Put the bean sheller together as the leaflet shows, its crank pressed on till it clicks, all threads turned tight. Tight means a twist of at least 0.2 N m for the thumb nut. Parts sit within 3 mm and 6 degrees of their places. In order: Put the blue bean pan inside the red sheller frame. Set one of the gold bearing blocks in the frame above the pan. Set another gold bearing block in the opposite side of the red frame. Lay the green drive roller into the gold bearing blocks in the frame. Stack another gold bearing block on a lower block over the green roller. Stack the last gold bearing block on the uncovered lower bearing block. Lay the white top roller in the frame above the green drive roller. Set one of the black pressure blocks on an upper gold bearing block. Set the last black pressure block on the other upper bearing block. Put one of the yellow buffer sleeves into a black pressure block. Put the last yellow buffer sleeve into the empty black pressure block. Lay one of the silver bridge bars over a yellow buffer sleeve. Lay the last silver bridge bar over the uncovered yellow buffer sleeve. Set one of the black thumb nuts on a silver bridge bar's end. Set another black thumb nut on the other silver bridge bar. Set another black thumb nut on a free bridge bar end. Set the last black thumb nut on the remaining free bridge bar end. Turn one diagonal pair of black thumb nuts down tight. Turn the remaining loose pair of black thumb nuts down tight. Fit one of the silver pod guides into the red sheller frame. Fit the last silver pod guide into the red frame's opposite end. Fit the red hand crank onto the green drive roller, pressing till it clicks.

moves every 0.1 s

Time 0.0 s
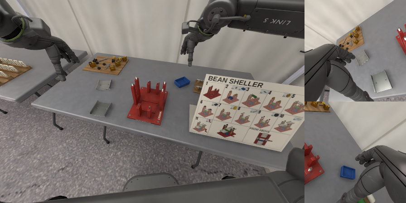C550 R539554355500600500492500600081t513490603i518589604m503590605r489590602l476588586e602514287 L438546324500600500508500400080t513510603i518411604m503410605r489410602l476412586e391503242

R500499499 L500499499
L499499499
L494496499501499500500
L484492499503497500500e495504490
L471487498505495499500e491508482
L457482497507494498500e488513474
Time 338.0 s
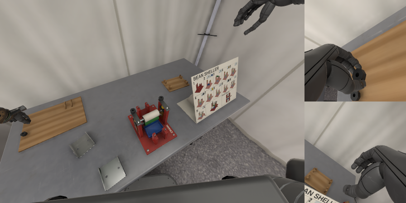C550 R582528358488596527460471587035t512515604i518563605m503563605r489564602l477565592e622539273 L329628324500600500575500434019t513477605i520445605m505446605r492466548l482466543e374557243

Ll500499499
Li498509497r499499499
Lt501480493
L502498499r499499500l500499500
Lt500479493r500499500
Li499510497m500512495
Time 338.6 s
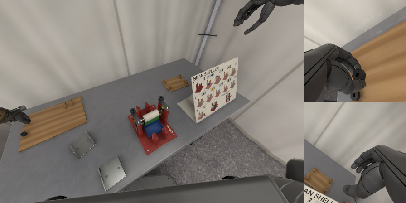C550 R582528358488596527460471587035t512515604i518563605m503563605r489564602l477565592e622539273 L329627324500600500575500434019t512477604i520445605m505447605r491465547l482465543e373557243

hold
hold
L521492506500504500500
L542484512500509500500t503478492
L559477517500513500500
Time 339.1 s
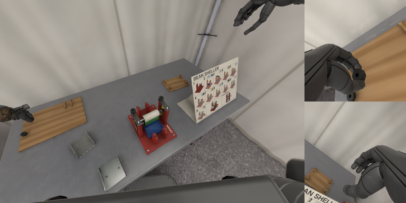C550 R582528358488596527459471587035t512515604i518563605m503563605r489564602l477565592e622539273 L337625326500600500571500430018t511477604i520446605m506446605r492464547l482465543e373556241

L566474518500515500500
L568474518500516500500
L568474519500516500500
L568474519500516500500
Re499500501 L568474519500516499500e501494510
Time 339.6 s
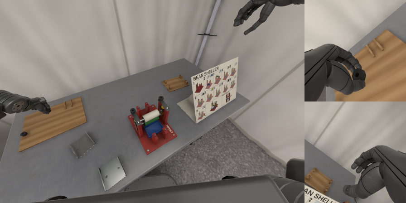C550 R582528358488596527460471587035t512515604i518563605m503563605r489564602l477565592e622539273 L363615334499600500555501416018t512477604i520446605m506446605r492464547l482465543e373555240

L568474519500516499500e502494514
L568474519500516499500e502493518
L568474518500516500500
L568474518500516500500
L568474518500516500500t503479493m499513494
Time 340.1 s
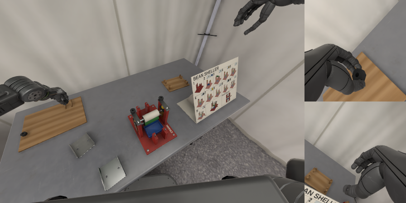C550 R582528358488596527460471587035t512515604i518563605m503563605r489564602l477565592e622539273 L390605341499600500536501407018t512477604i520446605m506446605r492464547l482465543e374552246

L568475519500516499500
L568476518500516499500
L568477516500516499500e513491536
L570479512500516500500e514489536
L571481508500516500500
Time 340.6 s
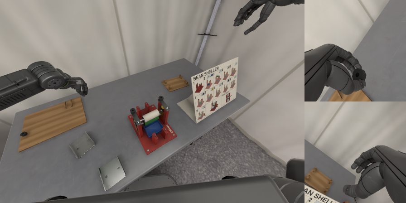C550 R582528358488596527460471587035t512515604i518563605m503563605r489564602l477565592e622538273 L417596348499600500514500401018t513477604i520446605m506447605r492464547l482465543e378550260

L572484503500516500500
L572487498500516499500
L572491493501516499500
L572495489500516499500
L573497486500516499500e523494533
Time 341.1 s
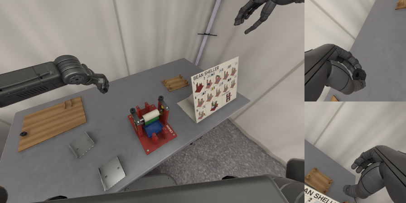C550 R582527357488596527460471587035t512515604i518563605m503563605r489564602l477565592e622538273 L446591346499600500492500400018t513477604i520446605m506447605r492464547l482465543e385547273

L573499484500516500500
L572500483500516500500
L572500482500516500500
L572499482500516499500
L572499482500516499500e539497535
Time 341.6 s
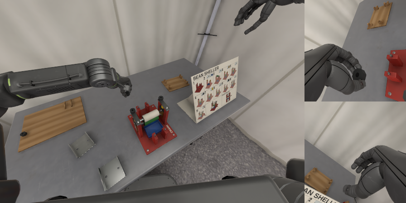C550 R582527357488596527460471587035t512515604i518563605m503563605r489564602l477565592e622538273 L475591340499600501471500404018t513477604i520446605m506447605r492464547l482465543e396546286

L571499482500516499500e541496533
L571500482500515499500e545496532
L572500482500515499500
L572500482500515499500
L572499483500516499500
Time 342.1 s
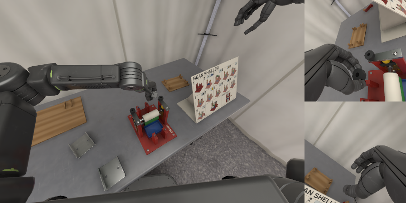C550 R582527357488596527460471587035t512515604i518563605m503563605r489564602l477565592e622538273 L503592333499600500452500413018t513477604i520446605m506447605r492464547l482465543e415544299

L569501483500515499500
L555511486500513499500e546507516
L538522489501509499500e532511510
L520522494
L508514497
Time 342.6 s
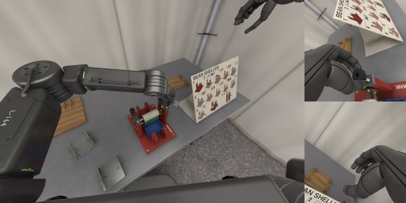C550 R581527357488596527460471587035t512515604i518563605m503563605r489564602l477565592e621538273 L522596329500600501440500420018t513477604i520446605m506447605r492464547l482465543e431546305

hold
L500500499500500500500t504479493m499513493
hold
L499499499
hold
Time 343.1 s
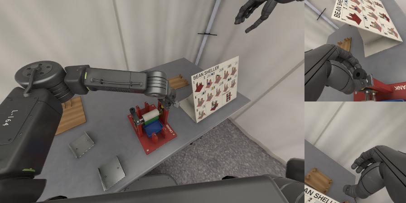C550 R582526357488596527460471587035t512515604i518563605m503563605r489564602l477565592e621538273 L522597329500600501439500420018t516478605i520446605m506448604r492464547l482465543e432547306

Lt500478493m499511495
hold
L497500499
Lt499478492
hold
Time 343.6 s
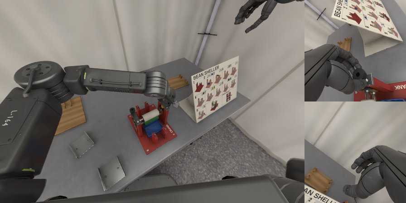C550 R582526357488596527460471587035t512515604i518563605m503563605r489564602l477565592e621538273 L522597329500600501439500420018t515478604i520446605m505448604r492464547l482465543e432547305

hold
hold
L498499499
L496499499499500500500t499479493
hold
hold
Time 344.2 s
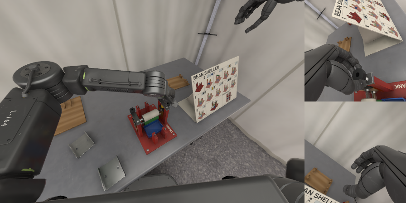C550 R582526357488596527460471587035t512515604i518563605m503563605r489564602l477565592e621538273 L521597329500600500439500420018t513478604i520446605m505447604r492464547l482465543e431547305

L499501498
L499503497
L499504497
L499504499
L499503501
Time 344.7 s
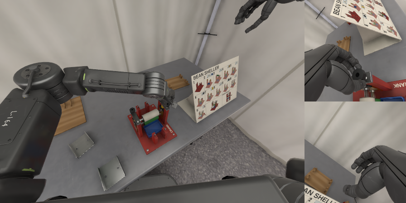C550 R582526357488596527460471587035t512515604i518563605m503563605r489564602l477565592e621538273 L521598328500600500439499420018t513478604i520446605m505447604r492464547l482465543e431548305

L499503501
L499503500
L499503499
L499504498
L499505498500504500500
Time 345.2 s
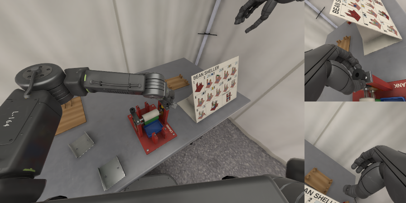C550 R582526357488596527460471587035t512515604i518563605m503563605r489564602l477565592e621538274 L521599329500600500440500420018t513478604i520446605m505447604r492464547l482465543e431548305

L499506498500523500500
L499506498499544500500
L499505499499562500500
L499504499500566499500
L500503499500550498500
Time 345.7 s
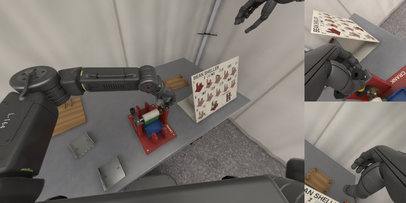C550 R582527358488596527460471587035t512515604i518563605m503563605r489564602l477565592e621538274 L521600329498600499407498464018t513477604i520446605m505447604r492464547l482465543e427550304

L499503498500529498500
hold
hold
hold
hold
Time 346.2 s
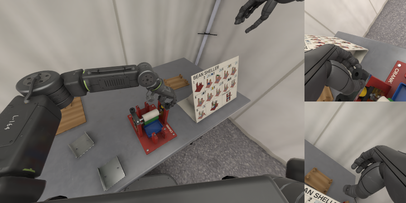C550 R582527357488596527460471587035t512515604i518563605m503563605r489564602l477565592e621538273 L521601328500600500401500488018t512477604i521446605m505447604r492464547l482465543e427553304

L498500499
Lt500490498i499505499m500507498
Lt500501500i500501500m500501500
Lt500501500i500499500m500499500
Lt500502500i500499500m500499500
Lt500502500i500498500m500498500
Lt500503500i500498500m500498500
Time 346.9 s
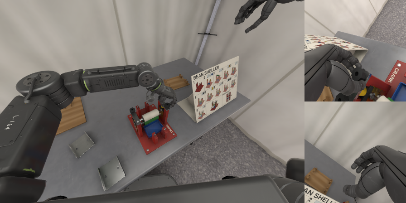C550 R581526357488596527460471587035t512515604i518563605m503563605r489564602l477565592e621538273 L521601329500600500401500488024t512479604i521442606m505443605r492464547l482465543e427553304

Lt500506500i499493500m500493500r500500501l500502502
Li499493499m501492499r500502505l500501502
Li499496500m501495500l500502505
Lr500501503l500500503
L498489499r500500502l500500502
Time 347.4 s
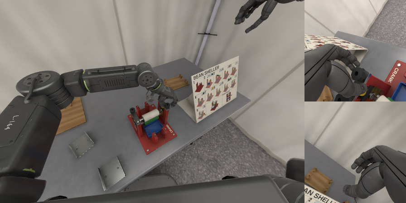C550 R582526357488596527460471587035t512515604i518563605m503563605r489564602l477565592e621538273 L521601329500600499401500488035t512485604i520436605m506436605r492466552l482467547e427553304

L497472499r500500502l500500501e498483499
L485463497501495500500r500501502l500500501e486476495
L467467496501488500500r500500502
L448478494500481500500r500500502l501500501
L436489493500477500500l501501502
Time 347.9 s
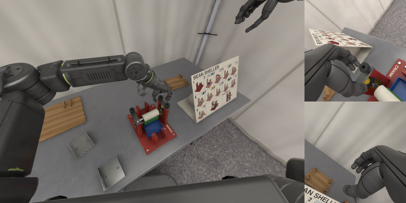C550 R581526357488596527460471587035t512515604i518563605m503563605r489564602l477565592e621538274 L513590328500600500402500478035t512485604i520437606m506436605r492466554l482466548e419546301

L431496492500475500500
L431499492500475500500e443495462
L431500492499474500500e446496458
L431500492499474500500e450497455
L430500492499474500500t500502500i500498500m500498500e454500452
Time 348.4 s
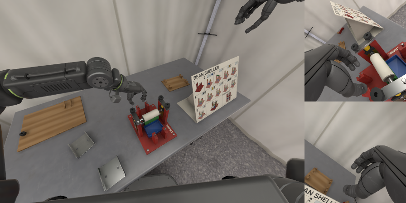C550 R582527357488596527460471587035t512515604i518563605m503563605r489564602l477565592e621538273 L484589326500600500417500444035t512485604i520437606m506436605r492466555l482467550e396544286

L429500492500475501500
L429500492500475501500
L430500493500474501500
L430500493500474500500
L430500493500474500500
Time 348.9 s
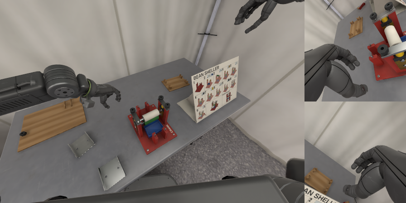C550 R582527358488596527460471587035t512515604i518563605m503563605r489564602l477565592e622538274 L456590323501600500442501419039t512487604i520435606m506435605r492466555l482467550e381546265

L430501492499474500500
L430501492499474501500
L430503492499474501500
L430504493500474501500
L431507493500474501500
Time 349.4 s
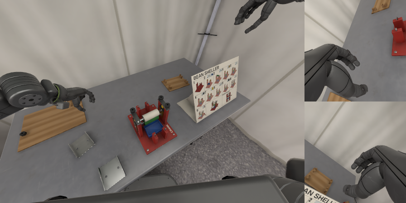C550 R582527358488596527460471587035t512515604i518563605m503563605r489564602l477565592e622538274 L429590321501600500474500403039t512487604i520435606m506435605r492466555l482467550e373550243

L432509492500474501500
L433512492500475501500
L433515492500475501500
L433517493500475501500
L434520493500474501500e501505476
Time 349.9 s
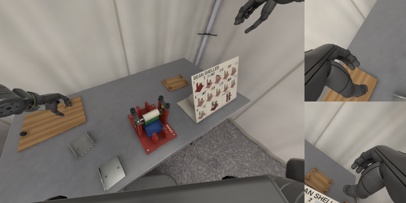C550 R582527358488596527460471587035t512515604i518563605m503563605r489564602l477565592e622538274 L402596319500600500508500400039t512487604i520435606m506435605r492466555l482467550e372552228

L434521493500474501500e502506480
Re499502502 L435522493500474500500e502506485
L435522493500474500500
L435522493500474501500
L435522493500475501500
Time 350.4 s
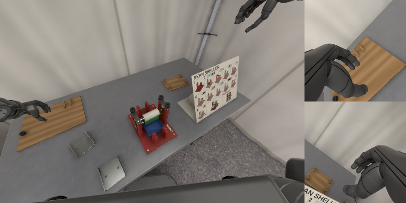C550 R582526358488596527460471587035t512515604i518563605m503563605r489564602l477565592e622538274 L377604317501600500543500410039t512487604i520435606m506435605r492466555l482467550e373553221

L435522493500475501500
L435522493500475501500
L435522493500474501500
L435522493500474501500
L435522493500474501500
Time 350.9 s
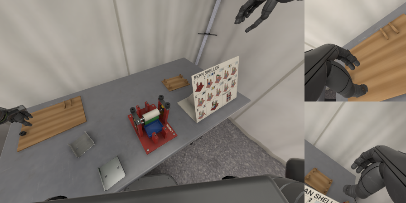C550 R582526358488596527460471587035t512515604i518563605m503563605r489564602l477565592e622538274 L353612315501600500569499427039t512487604i520435606m506435605r492466555l482467550e373553223

L435522493500474501500
L436522494500474501500
L436522494500474501500
L436522494500474501500e500504540
L447518495500479502500e501502536
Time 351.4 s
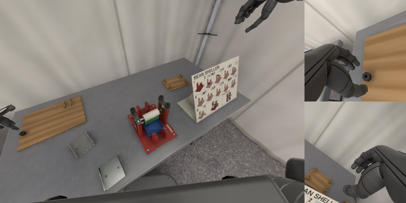C550 R582526358488596527460471587035t512515604i518563605m503563605r489564602l477565592e622538274 L325623312501600500591499459039t512487604i520435606m506435605r492466555l482467550e372554234

L465511497500486502500
hold
hold
hold
hold
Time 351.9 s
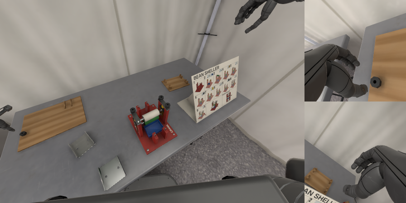C550 R582526358488596527460471587035t512515604i518563605m503563605r489564602l477565592e622538274 L318625312500600500594500467039t512487604i520435606m506435605r492466555l482467550e373555240

L501499500
hold
L502499500
L503499500
L503499500
hold
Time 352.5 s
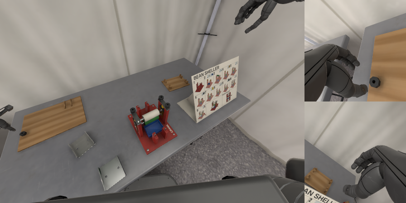C550 R582526358488596527460471587035t512515604i518563605m503563605r489564602l477565592e622538274 L319625312500600500594500467039t512487604i520435606m506435605r492466555l482467550e373555240

hold
hold
L500516499501499500500
L500532499501498500500
L500542499
L500541499
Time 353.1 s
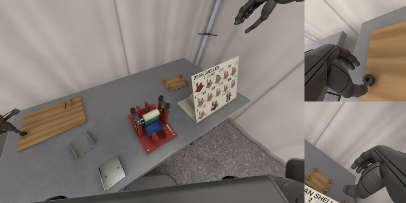C550 R582526358488596527460471587035t512515604i518563605m503563605r489564602l477565592e622538274 L319634312500600500595500469039t512487604i520435606m506435605r492466555l482467550e374557243

L500533499500499500500
L501524499
L501514499
hold
hold
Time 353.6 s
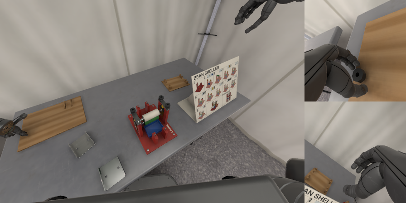C550 R582526358488596527460471587035t512515604i518563605m503563605r489564602l477565592e622538274 L319642312500600500595500469039t512487604i520435606m506435605r492466555l482467550e375560248

Lt501497500i500503500m500503500
L500499499t501495500i500505500m500505500
Li500506500
Lt500496500i500506500m500505500
Lt500496500i500506500m500505500
Li500506500m500505500
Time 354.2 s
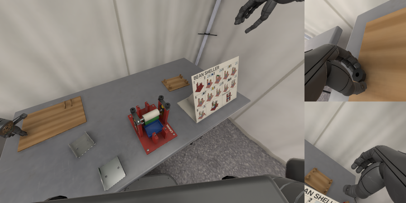C550 R582526358488596527460471587035t512515604i518563605m503563605r489564602l477565592e622538274 L319642312500600500595500469026t513481604i520443606m506441605r492466555l482467550e375560248

Lt500496500i500506500m500505500
Lt500496500m500505500
Lt500501500i500500499m500505500
Lt500495499i499504499m499502499
Lt501486497i498508498m499504498r500500498l500499499
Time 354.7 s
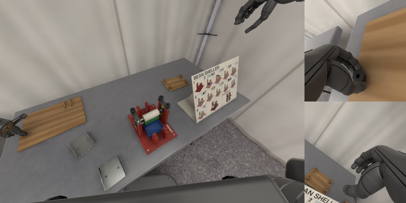C550 R582526358488596527460471587035t512515604i518563605m503563605r489564602l477565592e622538274 L319642312500600500595500469022t513481605i520446605m506446606r492466555l482467550e375560248

Lt502481495i498509498m499505497l501500498
L501498499t502483495m500506497r500500497
L501494499t502483495i499510497m500508497l501500498
L501488499t501483495i499511496r500500498l500500498
L500478499r500500498l500500498
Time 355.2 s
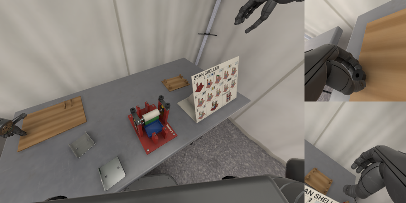C550 R582526358488596527460471587035t512515604i518563605m503563605r489564602l477565592e622538274 L319641312500600500595500469019t513478604i521447606m505446605r492467552l483467547e375560247

L500469499t501482495r500500498l500500498
L500461500m500508497r500500498
L501459499t502481495r500500498l500500498
L501468499t503480494i497511497m500509497r500500498
L501481499t503479493i497511496m500509496r500499498l500499498
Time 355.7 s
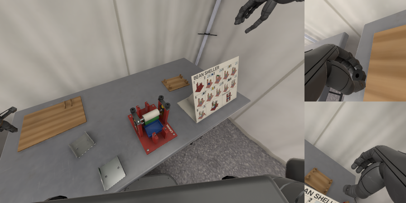C550 R582526358488596527460471587035t512515604i518563605m503563605r489564602l477565592e622538274 L319628312500600500595500469018t512478604i521448605m505446605r492467549l482467544e373556241

Lt503478493i497512496m500510496
Li498513495
Lt503477492r499499499l500499499
hold
B496498500
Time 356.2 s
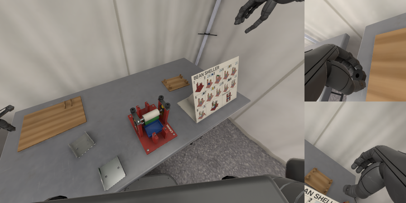C550 R582526358488596527459471587035t512515604i518563605m503563605r489564602l477565592e622538274 L319626312500600500595500469018t512478604i521448605m506446605r491465547l482465543e373556241

B485493500
Lr500499500 B470486500
B461481500
B461481500
B470486500
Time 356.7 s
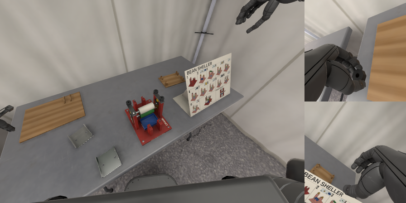C549 R582526357488595527460470586035t512515604i518563605m503563605r489564602l477565592e622538274 L319625312500600501595501469018t512478604i521448605m506446605r491464547l482465543e373555241

B485493500
hold
hold
hold
hold
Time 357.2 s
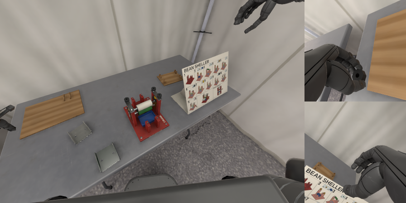C550 R582527358488596526459471587035t512515604i518563605m503563605r489564602l477565592e622538273 L319627312500600500595500469018t512478604i521448605m506446605r491464547l482465543e374555240

hold
hold
hold
hold
hold
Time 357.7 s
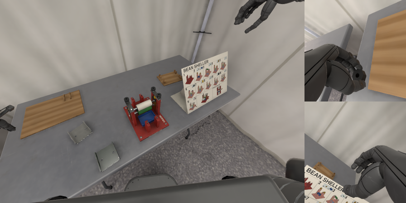C550 R582527358488596527459471587035t512515604i518563605m503563605r489564602l477565592e622538274 L319626312500600500595500469018t512478604i521448605m506446605r491464547l482465543e373556241

hold
hold
hold
hold
L523494502500508500500t504477492i497514495
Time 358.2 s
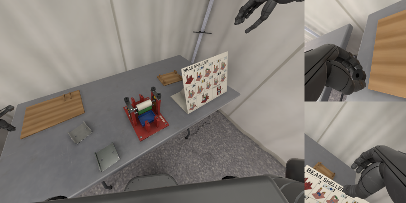C550 R582526358488596527460471587035t512515604i518563605m503563605r489564602l477565592e622538274 L319626312500600500595500469018t512478604i521448605m506446605r491464547l482465543e373556241

L547489504500516500500
L566484505500522500500
L574482505500525500500
L576482506500526499500
L576482506500526499500
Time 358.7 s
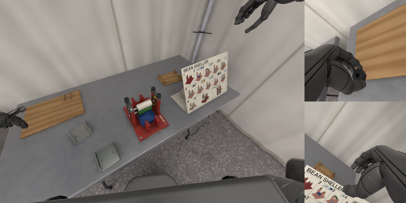C550 R582526358488596527460471587035t512515604i518563605m503563605r489564602l477565592e622538274 L341621314499600500584501445018t513478604i521448606m506447605r491464547l482465543e372554230

L576482506500526499500
L576483506500526499500
L576483506500526499500
L576483506500526499500
L576482506500527499500
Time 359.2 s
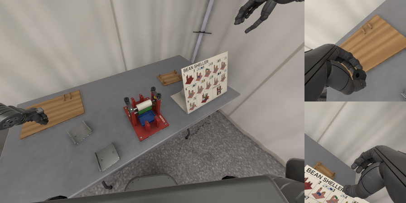C550 R582526358488596527460471587035t512515604i518563605m503563605r489564602l477565592e622538274 L371614317499600500560501420018t513478604i521448606m506447605r491464547l482465543e373553225

L576483506500527499500
L576483506500527499500
L576483506500526499500
L576483506500526499500
L576483506499526499500
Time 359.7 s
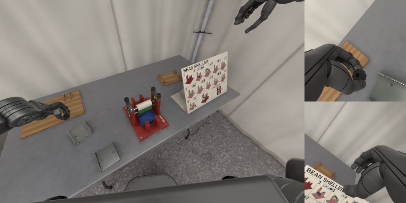C550 R582526358488596527460471587035t512515604i518563605m503563605r489564602l477565592e622538274 L398608319500600501531501405018t513478604i521448606m506447605r491464547l482465543e372553230

L576483506499526499500
Re499500501 L576483506500527499500e503496542
L576483506500526499500
L575482506500526499500
L575482506500526499500
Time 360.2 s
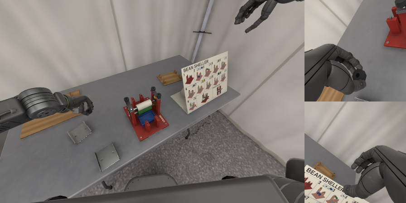C550 R582526358488596527460471587035t512515604i518563605m503563605r489564602l477565592e622538274 L430601322500600500492500400018t513478604i521448606m506447605r491464547l482465543e374551246

L575482506500526499500
L575483506500526499500
L575483506500526499500
L575483506500526499500e533488560
L573485506500525499500
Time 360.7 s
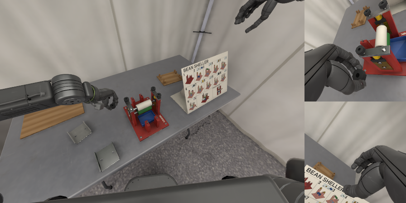C550 R582526358488596527460471587035t512515604i518563605m503563605r489564602l477565592e622538274 L460594324501600499458499409018t513478604i521448606m506447605r491464547l482465543e382548269

L560498504500521499500
L544512503500516499500
L525516501
hold
L503505499
